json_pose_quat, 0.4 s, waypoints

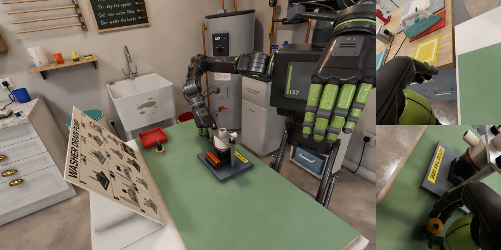R 359 -288 34, 1 1 -100, 50 87 2, 19, tips 14 29 124, 24 63 125, 6 62 125, -10 43 56, -22 42 51. L 526 94 304, 0 0 -100, -100 0 0, 96, tips 15 12 123, 21 -106 124, 4 -106 125, -13 -107 122, -28 -104 102. Base. Camera 911 131 496, -62 -61 -49, -64 76 -12
{"right": {"position": [0.359, -0.288, 0.034], "rotation": [0.005, 0.259, 0.966, 0.007], "gripper": 0.019, "thumb": [0.014, 0.029, 0.124], "index": [0.024, 0.063, 0.125], "middle": [0.006, 0.062, 0.125], "ring": [-0.010, 0.043, 0.056], "little": [-0.022, 0.042, 0.051]}, "left": {"position": [0.526, 0.094, 0.304], "rotation": [0.000, 0.707, -0.707, -0.002], "gripper": 0.096, "thumb": [0.015, 0.012, 0.123], "index": [0.021, -0.106, 0.124], "middle": [0.004, -0.106, 0.125], "ring": [-0.013, -0.107, 0.122], "little": [-0.028, -0.104, 0.102]}, "base": [0.000, 0.000, 0.000]}

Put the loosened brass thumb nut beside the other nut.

{"right": {"position": [0.360, -0.289, 0.027], "gripper": 0.004, "thumb": [0.015, 0.037, 0.123], "index": [0.023, 0.059, 0.124], "middle": [0.006, 0.059, 0.123], "little": [-0.021, 0.042, 0.051]}}
